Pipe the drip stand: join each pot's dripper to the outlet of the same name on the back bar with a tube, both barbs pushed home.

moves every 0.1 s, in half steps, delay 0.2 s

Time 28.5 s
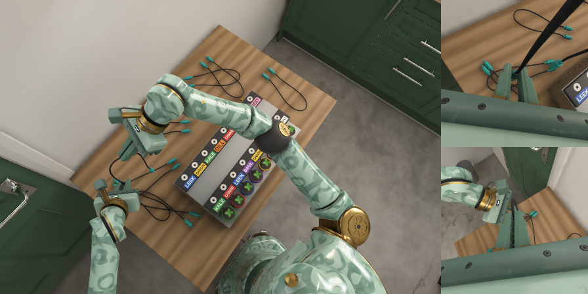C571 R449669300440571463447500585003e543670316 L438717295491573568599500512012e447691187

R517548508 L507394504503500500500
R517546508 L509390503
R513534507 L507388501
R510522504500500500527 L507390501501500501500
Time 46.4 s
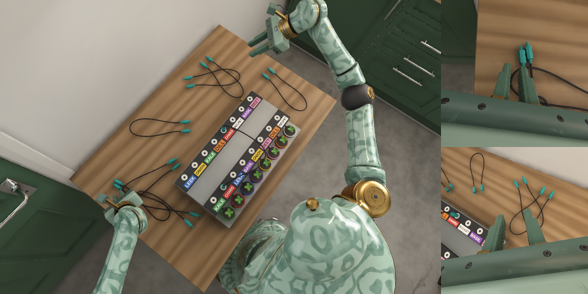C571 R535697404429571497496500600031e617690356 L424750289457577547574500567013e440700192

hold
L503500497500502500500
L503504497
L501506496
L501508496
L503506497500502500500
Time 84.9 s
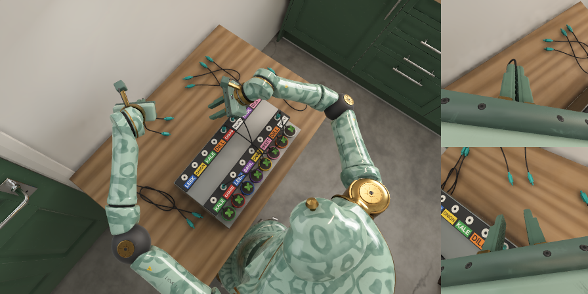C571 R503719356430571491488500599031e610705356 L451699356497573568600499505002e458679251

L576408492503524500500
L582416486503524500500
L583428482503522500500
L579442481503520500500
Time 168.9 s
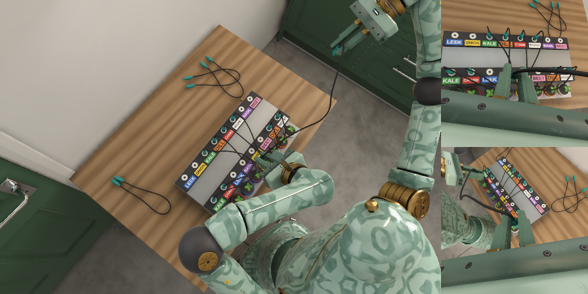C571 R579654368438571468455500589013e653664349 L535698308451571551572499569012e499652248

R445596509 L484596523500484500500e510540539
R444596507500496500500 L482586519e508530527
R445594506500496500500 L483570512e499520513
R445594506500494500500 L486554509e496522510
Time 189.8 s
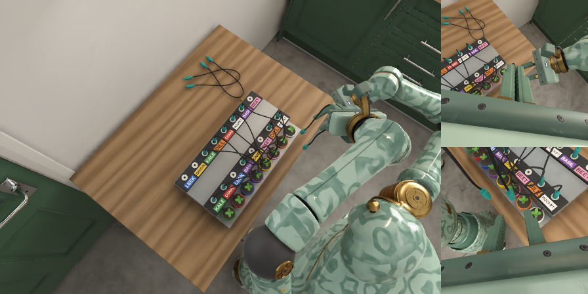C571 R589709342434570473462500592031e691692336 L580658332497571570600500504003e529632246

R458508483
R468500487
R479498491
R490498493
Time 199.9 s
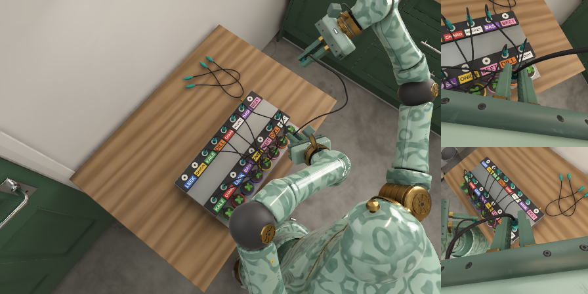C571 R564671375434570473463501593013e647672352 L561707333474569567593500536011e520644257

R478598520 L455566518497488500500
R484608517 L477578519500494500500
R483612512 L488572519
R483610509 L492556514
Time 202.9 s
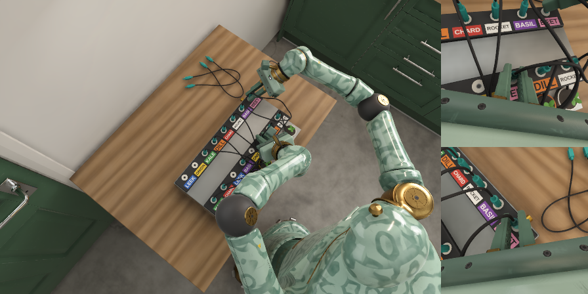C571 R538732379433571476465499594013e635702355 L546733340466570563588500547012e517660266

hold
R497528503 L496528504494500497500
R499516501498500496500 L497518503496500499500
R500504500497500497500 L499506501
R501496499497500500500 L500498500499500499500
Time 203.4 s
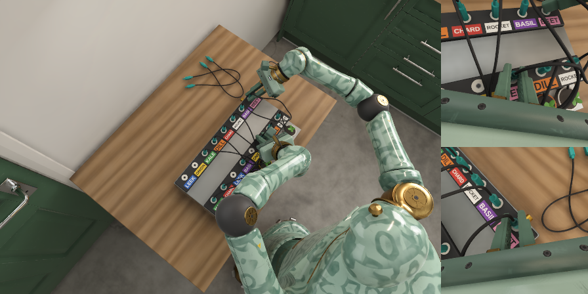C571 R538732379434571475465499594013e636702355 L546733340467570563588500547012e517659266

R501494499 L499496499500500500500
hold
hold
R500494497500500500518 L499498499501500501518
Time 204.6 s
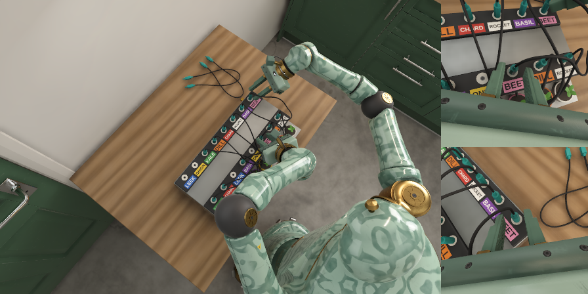C571 R544725381433570475465500594031e642698355 L549726334467570563588500547030e518651261

R564420525 L529414434497502500500
R557434527500508497500 L514414433497506500500
R548452528500518497500 L494416434500512500500
R535476530501528499500 L471416437500518500500
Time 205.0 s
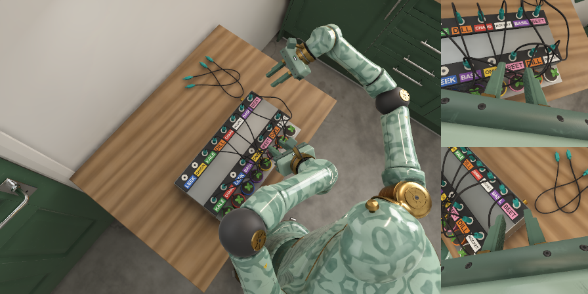C571 R558709386433570475465500594031e649690355 L555709321467571563589500546030e517639250

R526492533501536499490e544494492 L456416439500522500500
R525504535500540497500 L449416438500526500500
R525504535500540497500 L447416436499526501500e415516395
R525504535501540499500 L447416436499526501500e421528398
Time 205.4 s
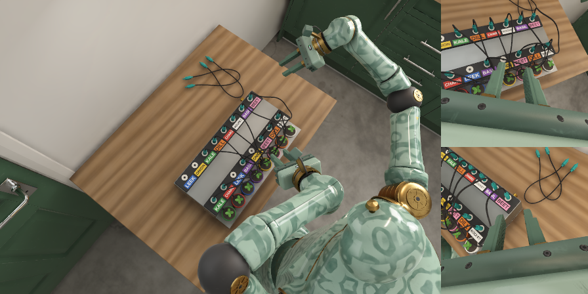C571 R565705393430571490486500599021e657688353 L549691308476570567594500534030e502635230

R522506535501540499500 L444420437500526500500
R521514531500540497500 L439428437500526500500
R518522528500540497500 L432442438500526500500
R518528525500542497500 L419462443500526500500
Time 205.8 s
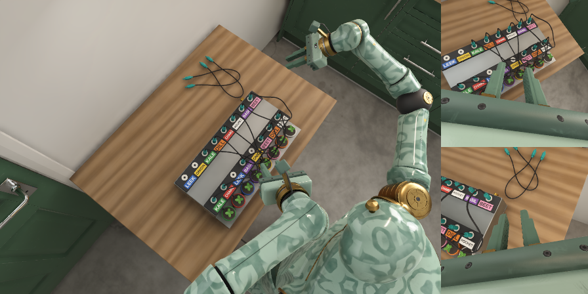C571 R570706400431572510515500599021e663689352 L538675295489570570599500515030e487642209

R518530525500542497500 L408482443500526500500
R516530524500540497500 L401494442499526501500
R515530522500540497500 L398498442499524501500
R515530522501542499500 L399498444500524500500e489568421
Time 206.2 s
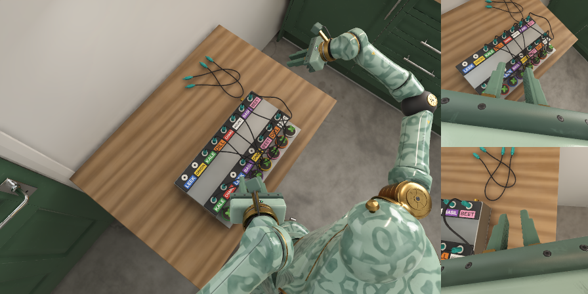C571 R574712406438573529543500590021e667691351 L521669283503570571600500496030e477657190

R513532518501542499500 L399498444500526500500
R504534507499540499500 L398498442501526501500
R497534497499540499500 L398500442499526501500
R494536492499542499500 L398502442499526501500
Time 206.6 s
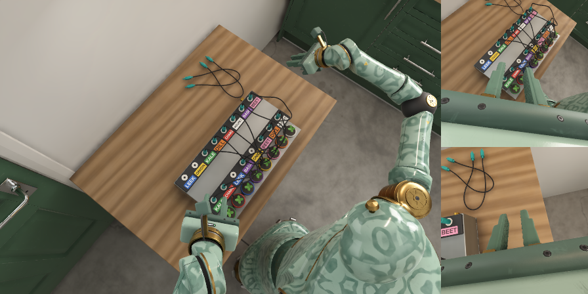C571 R576718410450574545567499574021e666692351 L501668271516570569597500477030e476671175

R491534489499542499500 L399500444499524501500
R491536486499540499500 L401500451499524501500
R491536486499540499500 L401500462499526501500
R493538487499542499500 L408498493499524501500
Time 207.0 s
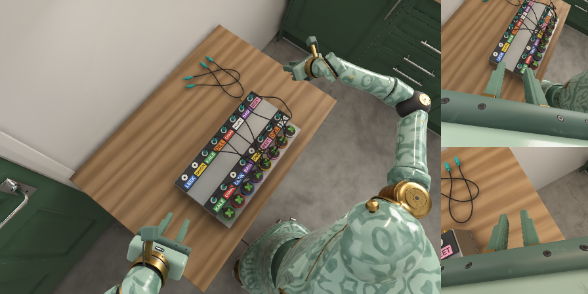C571 R575726408466575556585500552021e661693353 L480668260528570565592500460030e476676171

R491536486499542499500 L420494521500522500500e488462560
R491534486500540500500e452494507 L440494534499518501500e493458562
R494532486500536500500e456486506 L461496529499512501500
R497524489499526499500e463486504 L482498516
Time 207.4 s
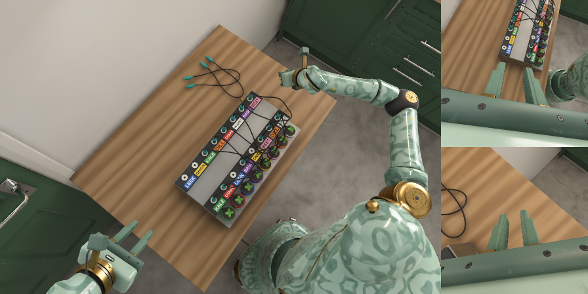C571 R573734405484576563597500525021e652694355 L462667259540570560583500444030e474670181

R497514492499518499500e473490502 L495498506
Re484494502
hold
R500500500499500501500
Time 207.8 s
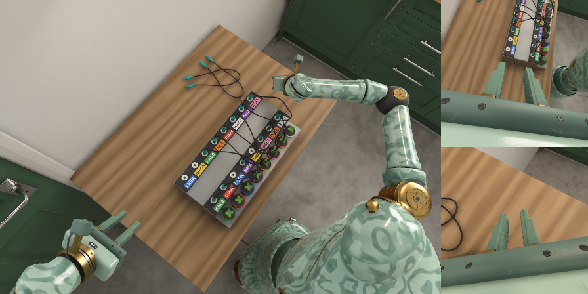C571 R572739403496576564600499508021e646692355 L458667262541570558581500441030e473668185

hold
hold
R501498499
B500494506
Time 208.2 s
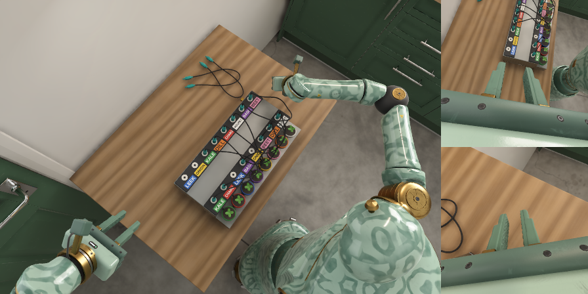C571 R571739403495577564600500507021e646692355 L458667262541570558581500442030e473668185

B500485516
B500473528
B499462538
B500453547
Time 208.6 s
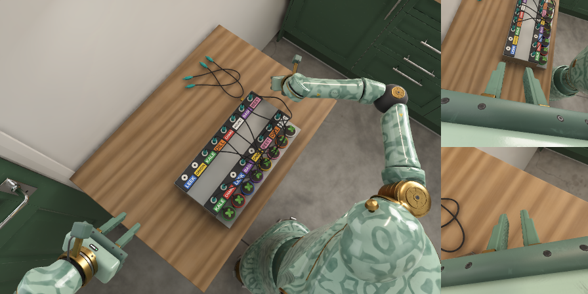C571 R569739404494577564599500510021e645692360 L459667260540570559583500444030e479668183

B500446555
B501441560
B501438564
B502437565
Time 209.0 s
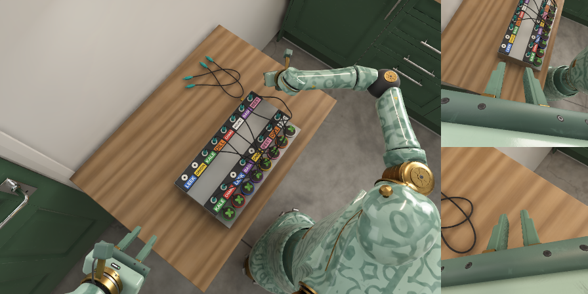C571 R559739410485577562597500524021e639692378 L471667252531570564590500456030e503668178

B501438563
B501442559
B501448554
B500455546
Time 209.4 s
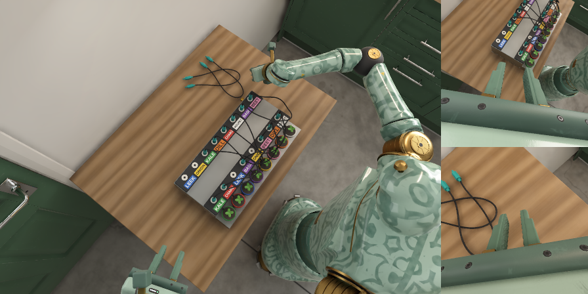C571 R544739415473577558591500542021e629692398 L487667243518570569596500474030e531668176

B500464536
B500475526
B500486514
hold
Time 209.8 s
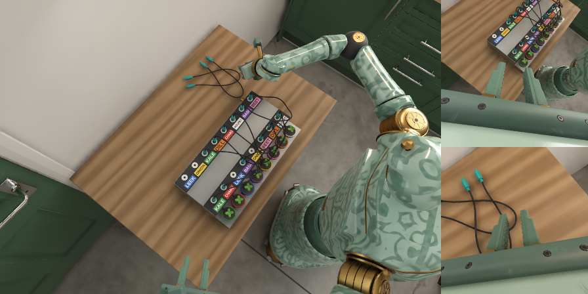C571 R534739417466577554585500553021e621692409 L498667240510571570599500486030e549668178

hold
hold
hold
hold
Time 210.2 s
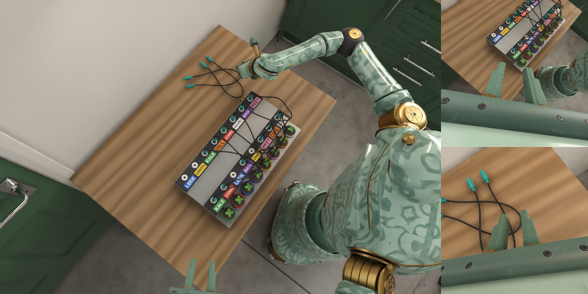C571 R532739417466577554584500554021e620692410 L499667239509570570599500487030e550668178

R501510501
R502522504e500502500
R502538510500502500500e499498499
R502546516e494498497
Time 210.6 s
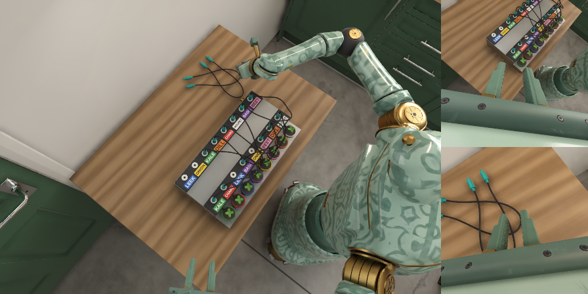C571 R532740417466577554584500554021e620692410 L499667239509570570599500487030e550668178

R502544513500504500500e494504497
R503530508
R502514504
hold
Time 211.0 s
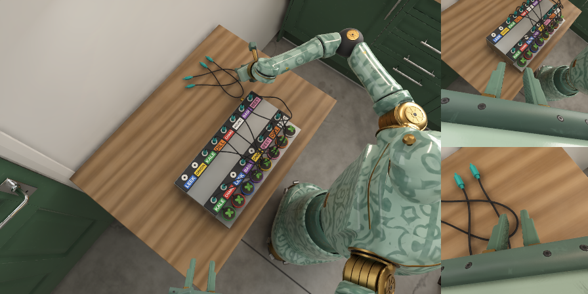C571 R532749420467577555585500552021e619693410 L499667239509570570599500487030e550668178

hold
hold
R500500500
R499504501500498500500
R497508503
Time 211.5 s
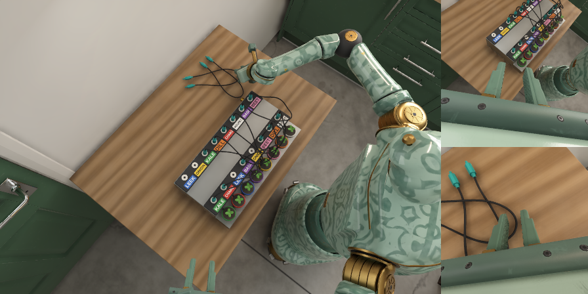C571 R532750420467577555585500552021e620693410 L499667239509570570599500487030e550668178

R497510503501496501500
R497510503
R500510500
R500510500
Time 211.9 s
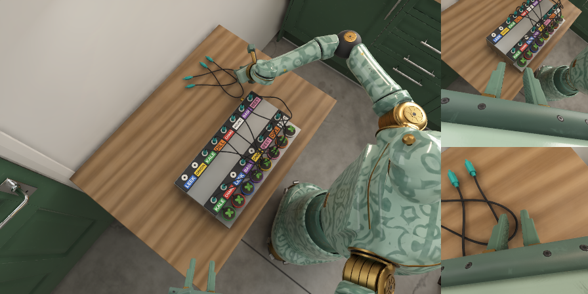C571 R532752421465576554584500554021e620695410 L499667239509570570599500487030e550668178

R501510499
R500510500
R501510499
R500498500
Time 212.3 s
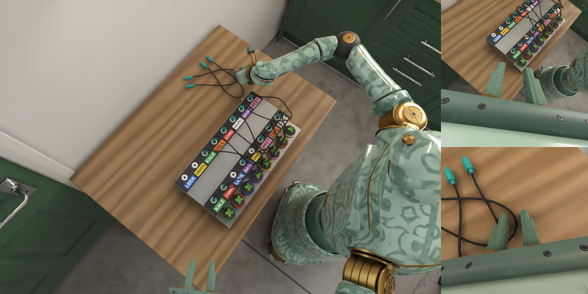C571 R532755421465576554584500554020e619696410 L499667239509570570599500487030e550668178

hold
hold
hold
hold
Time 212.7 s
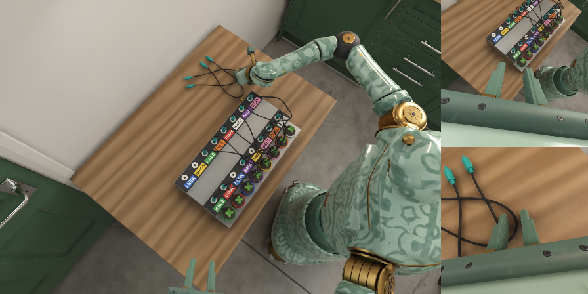C571 R531755421465576554584500554021e619696410 L499667239509570570599500487030e550668178

hold
R503500500
R503502500500500500496
hold
R501502501500500500496
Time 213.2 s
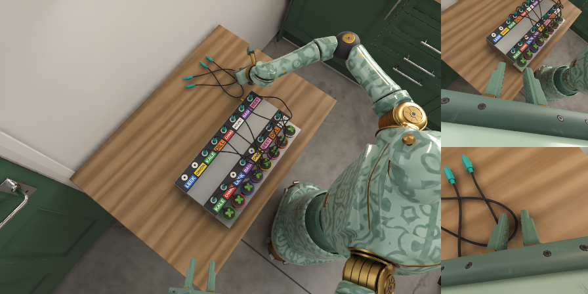C571 R532755421465576554584500554017e619696410 L499667239509570570599500487030e550668178

hold
R501502501499500499497
hold
R501502501500500500497
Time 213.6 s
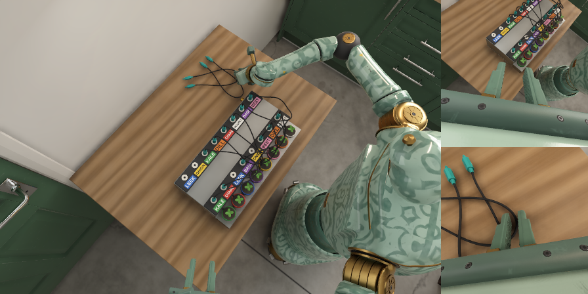C571 R531755421465576554584500554010e619696410 L499667239509570570599500487030e550668178

hold
R501502501500500500497
hold
hold
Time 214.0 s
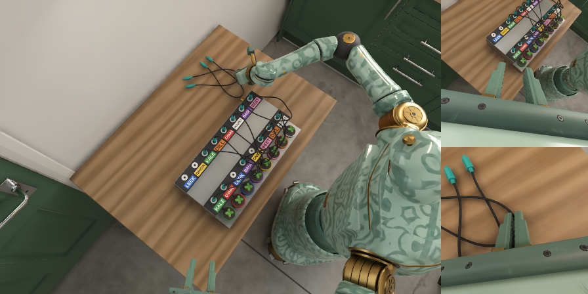C571 R531755421465576554584500554002e619696410 L499667239509570570599500487030e550668178

R501496501 L509504508
R501492501 L518512519
R497478500500498500506 L535524536
R494464497500496500500 L548536548
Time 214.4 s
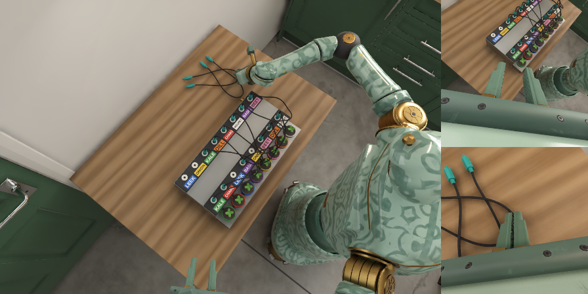C571 R531754421465577554584500554002e620696410 L501668241509570570599500487030e550669177

R487448496500492500500 L558542558
R481438493500490500500 L561546563
R473422491501486501500 L559548566
R467410491501482501500 L554546565
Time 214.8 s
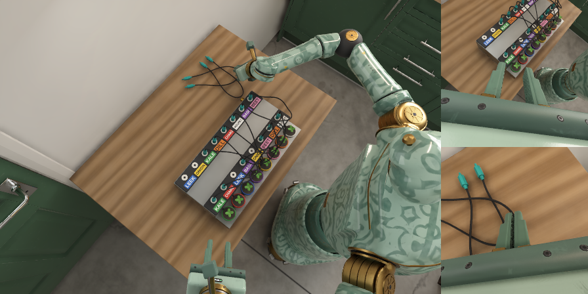C571 R529745420462577552581500558002e620691410 L512677252508571570599501487030e552675173

R464400491501480501500 L541544558
R463394490501480501500 L528538552
R464390488501480501500 L515528536e492500509
R466390490501482501500 L508518524e497492506
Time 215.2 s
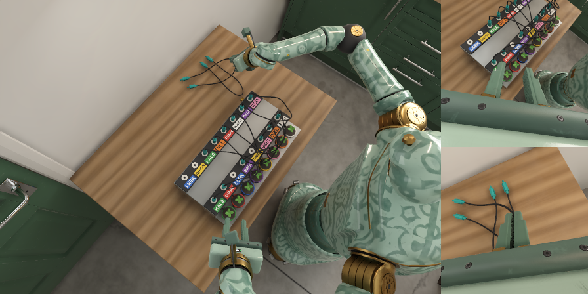C571 R522724418455576548573500569002e618684408 L521686265508571570599501487030e551678172

R469390490501484501500 Le499498501
R470388491501486501500
R473388491500488500500 L501500499
R474388492500488500500
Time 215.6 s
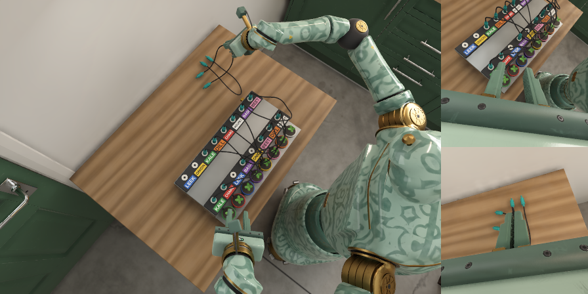C571 R515701416449575543564500577002e614674404 L521688268509571570599501487030e551678173

R474388492500488503500
R474388492500488503500
R476390491501488501500
R478394485501490501500
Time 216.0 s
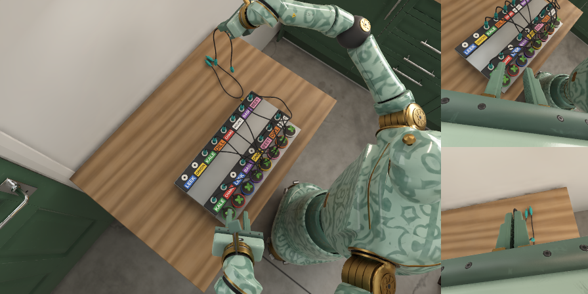C571 R509678415445575538557500582002e607664395 L521689268509571570599501487030e551678173

R484404474501490501500
R489416462501488501500
R497430448500488503500
R504444435500490503500
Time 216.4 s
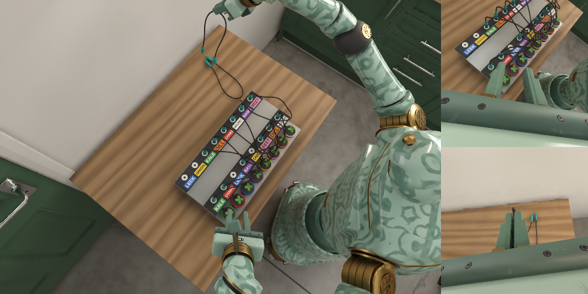C571 R506658410442574534550500587002e599654380 L521689268509571570599501487030e551678173

R513458419501490501500
R518472405501488501500
R525480395500488500500
R527486390499488501500
